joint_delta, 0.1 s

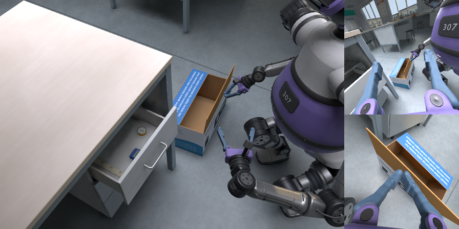R joints -45 -5 19 106 35 -19 144, 233 -379 427, 70 -15 -69, -14 -99 7, 0. L joints 25 29 -23 98 120 -84 110, 415 94 802, -29 -95 -7, -96 29 0, 100. Torso joints 46. Camera 764 671 1747, -13 -60 -79, -97 25 -3

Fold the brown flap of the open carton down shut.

R519499480440439567511501 L500500500499500500499500
